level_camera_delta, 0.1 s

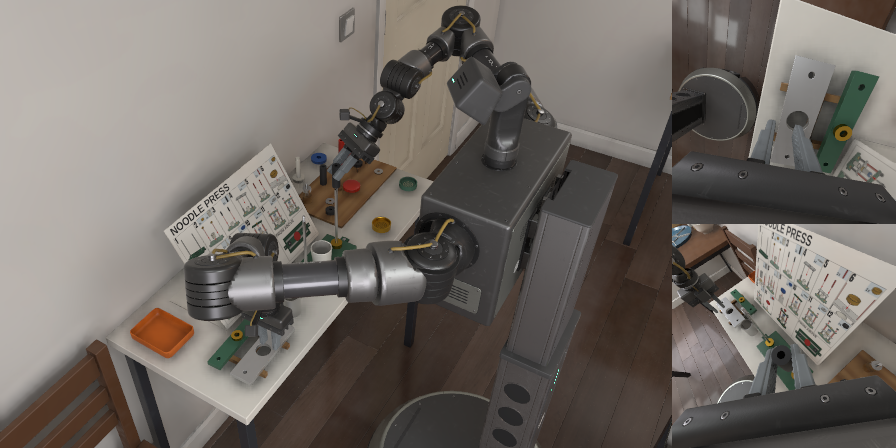R -7 1050 1405, -62 71 -33, -47 0 88, 20. L -160 1251 1021, 0 100 0, -87 0 50, 24. Base. Camera 1322, 0 66 75, 100 1 0

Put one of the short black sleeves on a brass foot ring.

R500527500499500500489 L500500500 B500500500
